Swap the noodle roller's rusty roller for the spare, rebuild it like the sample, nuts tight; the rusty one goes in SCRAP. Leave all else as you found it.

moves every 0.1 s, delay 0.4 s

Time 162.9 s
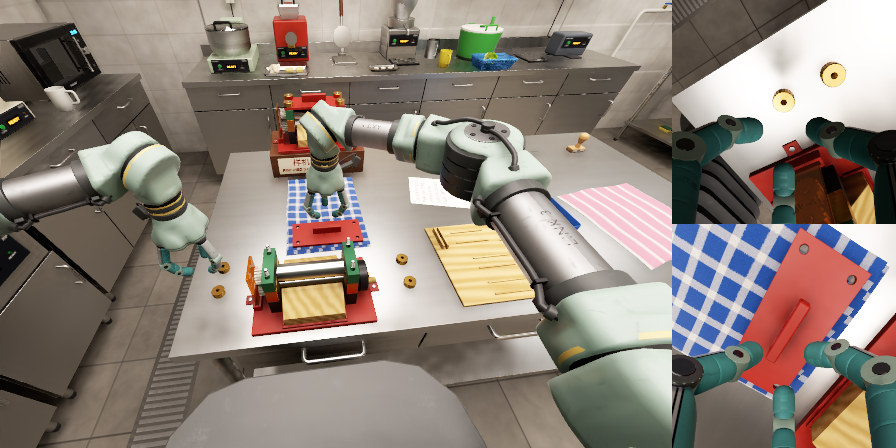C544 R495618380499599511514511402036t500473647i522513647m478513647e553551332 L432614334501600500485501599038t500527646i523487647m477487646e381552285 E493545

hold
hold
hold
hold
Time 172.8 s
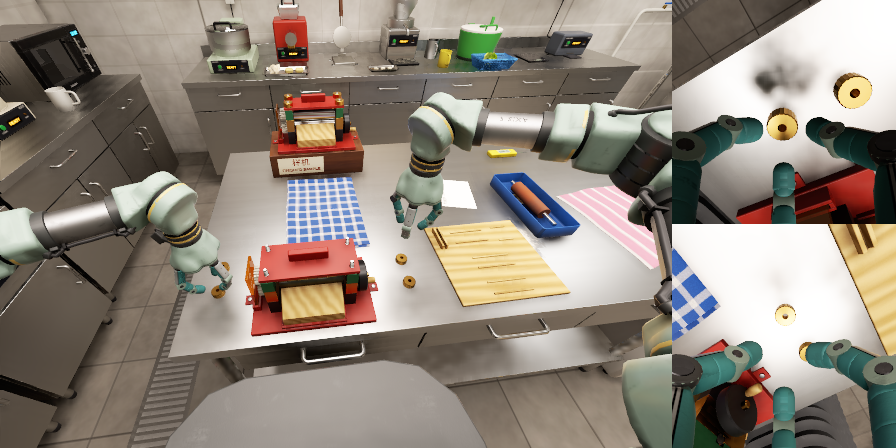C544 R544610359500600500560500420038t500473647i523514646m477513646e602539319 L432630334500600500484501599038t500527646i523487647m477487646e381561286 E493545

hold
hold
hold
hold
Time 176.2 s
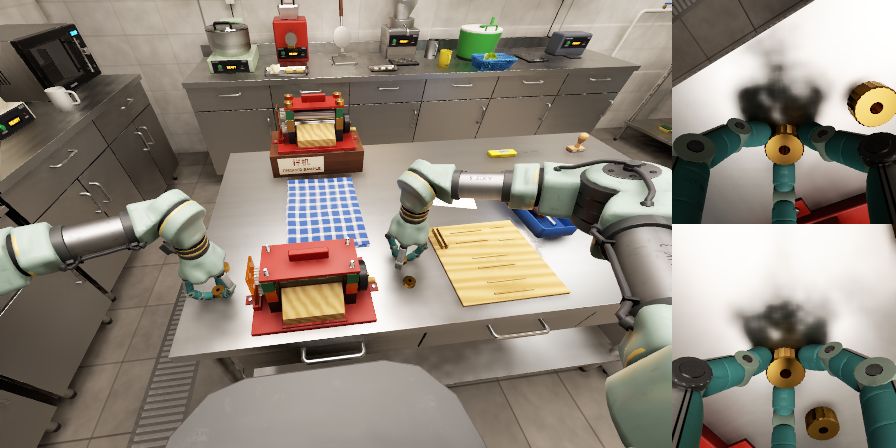C544 R545638359501600500561499421024t500481646i518510646m483510646e600558321 L433638334500600500484500599024t500520646i517491646m483490646e382566286 E493545

R500440499500444500500 L502425499500452500500
R500437498500435500500 L504424497500445500500
R499437498500432500500 L511430495500442500500
R497439497500431500500 L521439493500440500500
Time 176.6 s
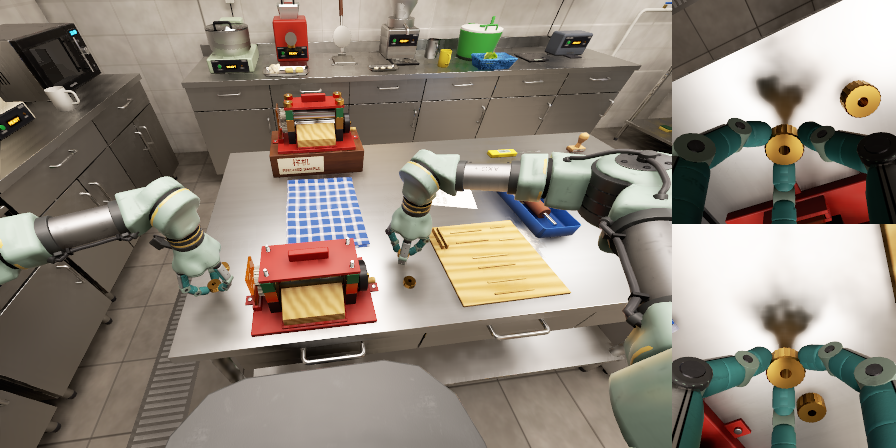C544 R545631359501600500572499430024t500481646i518510646m483510646e601554320 L432629333500600500471500596024t500520646i517491646m483490646e381563285 E493545

R493445496500430500500 L534454490499439500500
R486453493500430500500 L547469486499438500500
R478464490499430500500 L558485483500439500500i485507493
R468475487499430500500 L566497480500441500500
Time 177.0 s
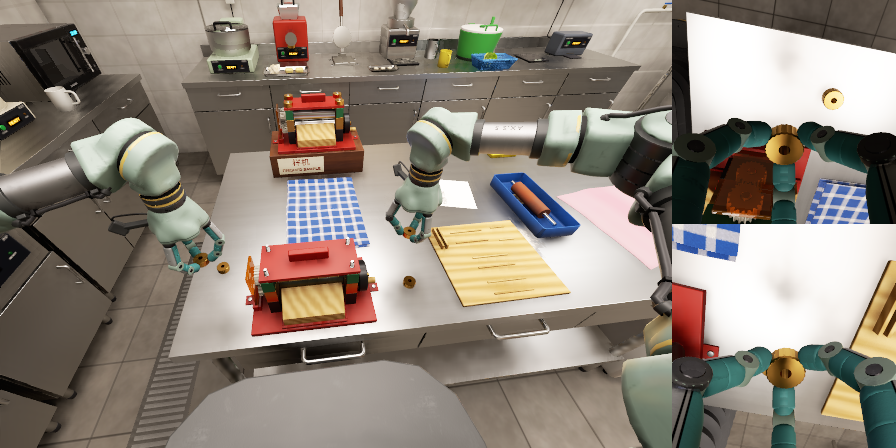C544 R545611359500600501600500496024t500481646i518510646m483510646e602539319 L434605333500600500420500560024t500520646i517491646m483490646e381552286 E493545

R459487483500430500500 L565505480500447500500
R451497480500430500500 L557507482500455500500
R446503477500430500500 L541506487500467500500
R443506476500430500500 L523503492500481499500
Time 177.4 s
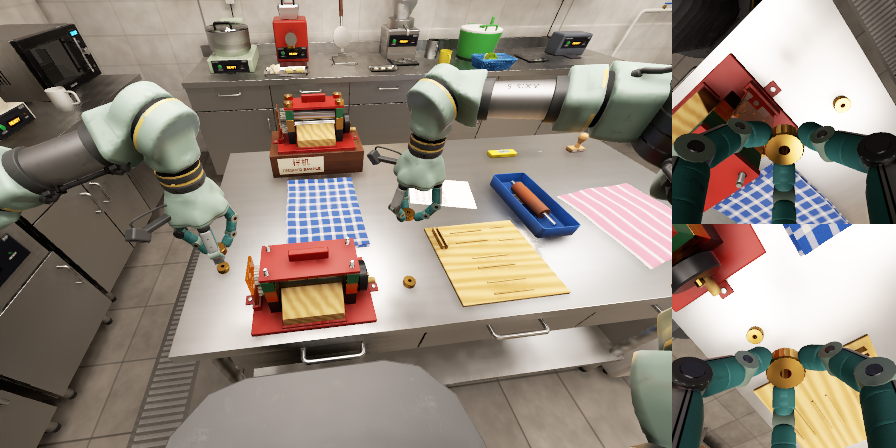C544 R540596357500600501573500569024t500481646i518510646m483510646e599528318 L450595329500600500400500495024t500520646i517491646m483490646e388550294 E493545

R446507477500435500500
R452507479500444500500
R466505485500459500500
R481502491
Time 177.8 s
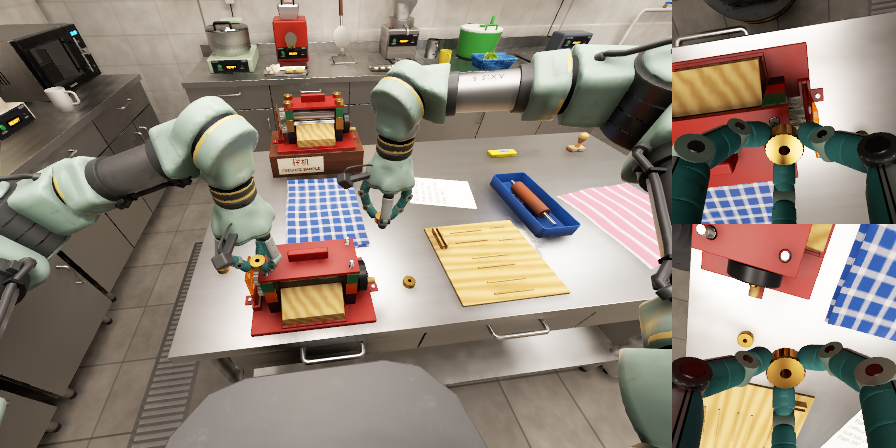C544 R524595351500600500501500600024t500481646i518510646m483510646e589523321 L468597324499600500415499448024t500520646i517490646m483490646e402557304 E493545

R494500496500490501500 L501498499
Rm515493493
hold
hold
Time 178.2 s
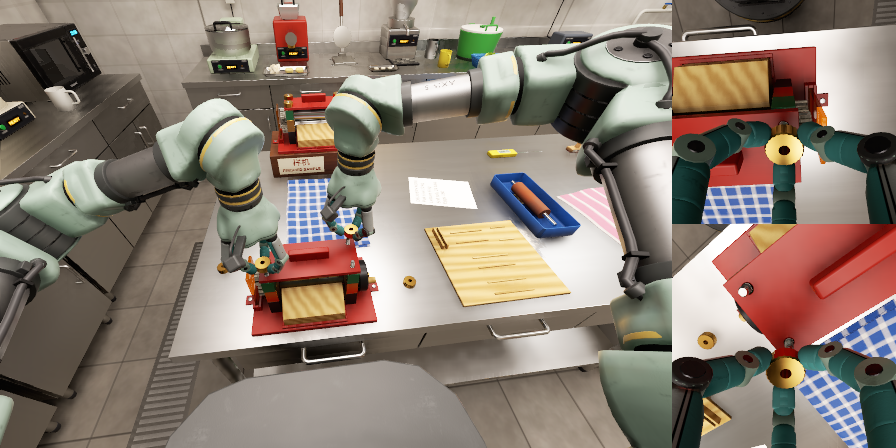C544 R509597344500600500443500582024t500481646i518510646m483510646e576523325 L469598324501600500417500445024t500520646i517490646m483490646e405559305 E493545

hold
hold
L499499499
hold
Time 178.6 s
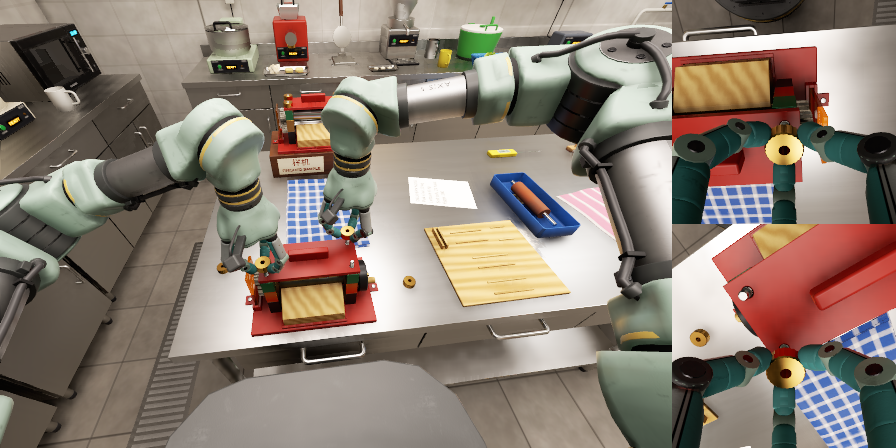C544 R508598344499600500439500579023t500481646i518510646m483510646e575523325 L469597324501600500417500445024t500520646i517490646m483490646e404559305 E493545

hold
R501500499 L500501498
R501501499 L500502498
R501504499 L500504498
R501505498 L500505498
R500506498 L501506499
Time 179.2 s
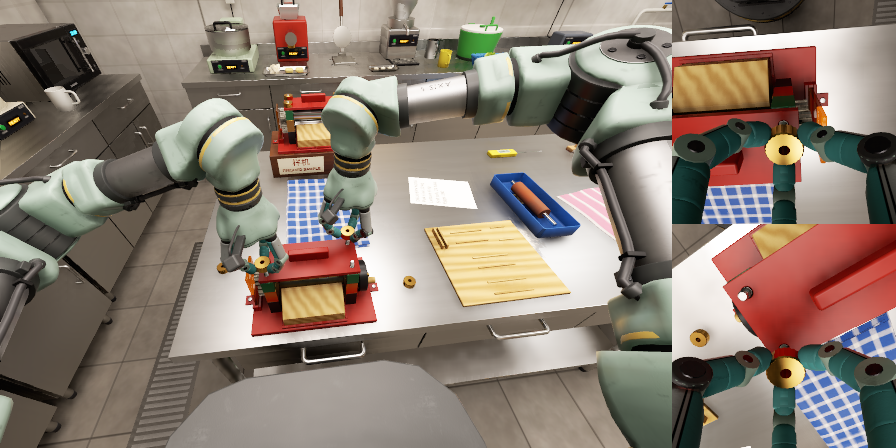C544 R508598344499600500439500579023t500481646i518510646m483510646e575523325 L469598324501600500417500445024t500520646i517490646m483490646e404559305 E493545

R500506498 L501506499
R500504499 L501504499
hold
hold
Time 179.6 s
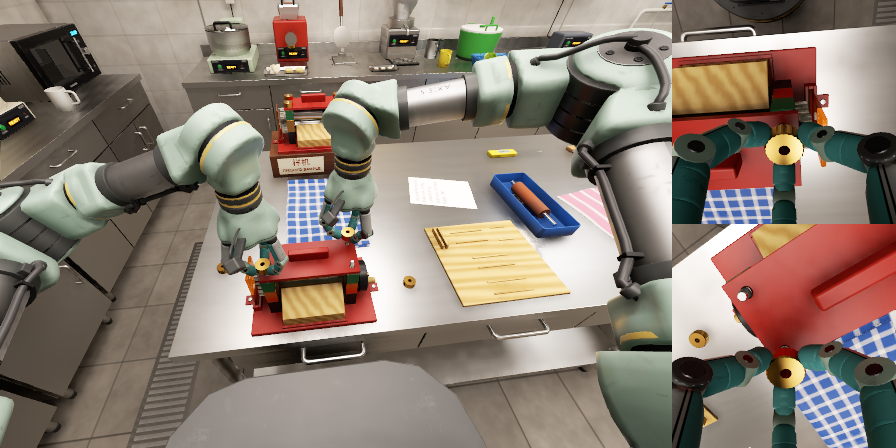C544 R509599344499600500439500579023t500481646i518510646m483510646e575524325 L469599323501600500417500445024t500520646i517490646m483490646e404560305 E493545

hold
R500502498 L500502499
R500505498500504500500 L500504499500503501500i485506493
R500505498500522500500 L500505499500522501500
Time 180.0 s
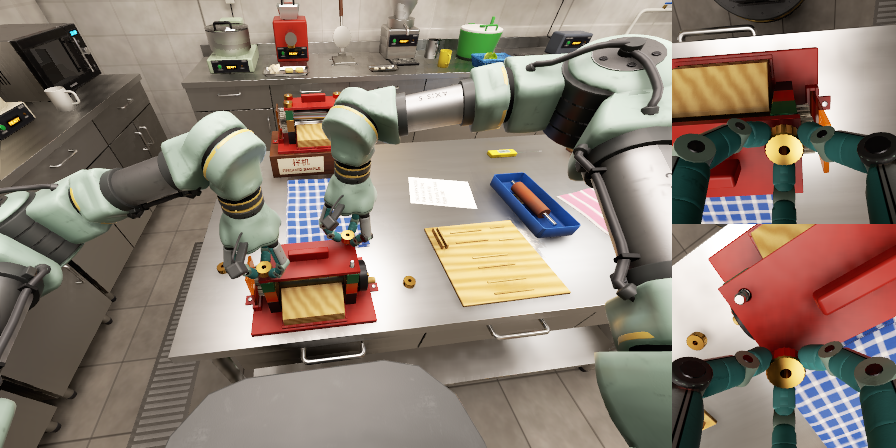C544 R508601344499600500439500579023t500481646i518510646m483510646e575525326 L469601323501600500417500445024t500520646i517490646m483490646e404561305 E493545

R500503499500544500500 L500502499500543500500
R500500499500560500500 L500500499500560500500
R500499499500567500500 L500499498500567499500
R500499499500569500500 L500499499500569500500e497483499
R500499500500570500500 L500499499500570500500
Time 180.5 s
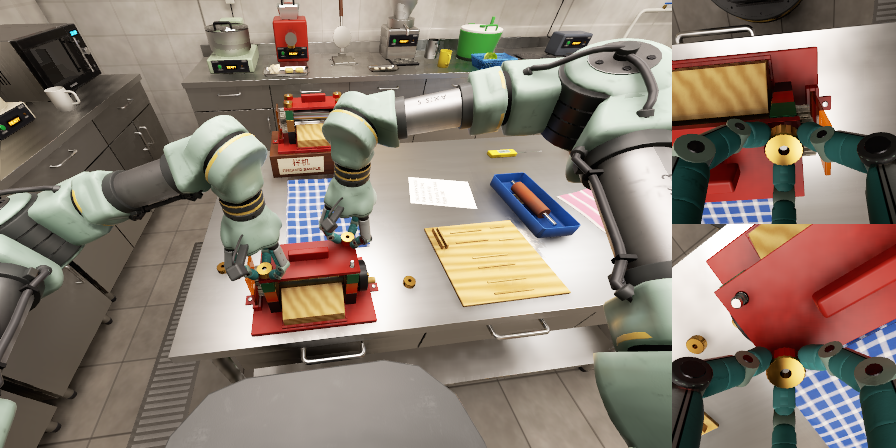C544 R508602344499600500444500583023t500481646i518510646m483510646e575526326 L469602323500600500414500449024t500520646i517490646m483490646e404562305 E493545

R500499500500570500500 L500499499500570500500i486508493m516507493
R500499500500570500500 L500499499500569500500
R500499500501569500500 L500499499500569500500
R500499500501569500500i483493492 L500499499500569500500
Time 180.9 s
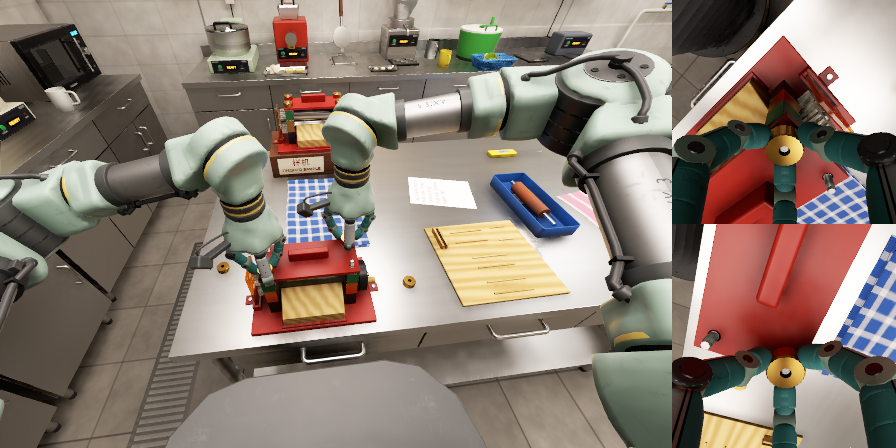C544 R508603344499600500512500599023t500481646i519509646m484510646e575529327 L469603324500600500402500518024t500520646i516489646m482491646e403556304 E493545

R501499500501570500500 L500499498500569500500
R501499500500570500500 L500499498500569500500
R501499500500570500500 L501499498500570500500
R501499500500570500500 L501499498500570500500
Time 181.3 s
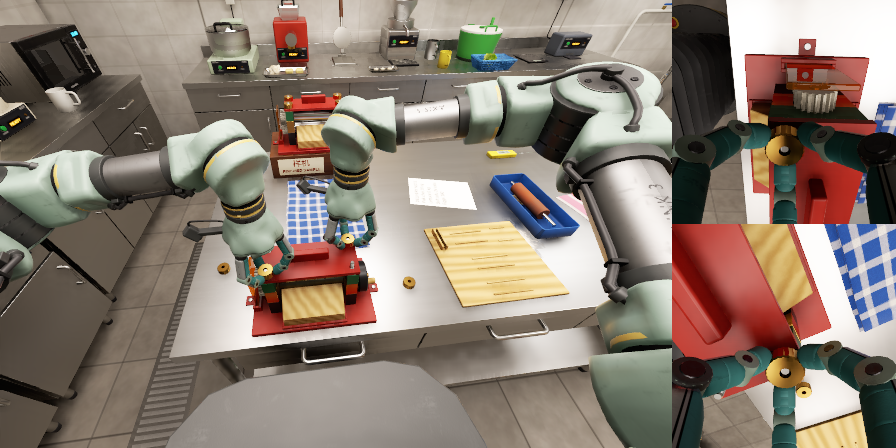C544 R508603344500600500579500561023t500481646i518509646m483510646e576532328 L469603324500600500445500583024t500520646i516490646m482491646e402550304 E493545

R501499500500570500500e501516502 L501499498500570500500
R501499499500570500500 L500499498500569500500
R502499499500570499500 L500500498500569500500
R502499499500569499500 L500499498500569500500
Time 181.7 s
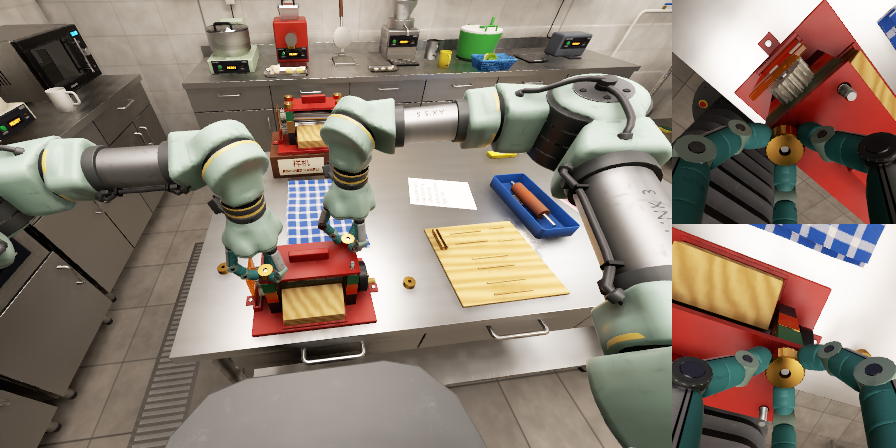C544 R508603344500600500599500486023t500481646i518510646m483510646e576535328 L469603324500600500520500598024t500520646i516490646m482491646e402544303 E493545

R501499499500569499500 L500499498500570500500
R501499498500569500500 L500499497500570500500
R501499498500570500500 L500500497500570500500
R501499498500570500500 L500500497500569500500
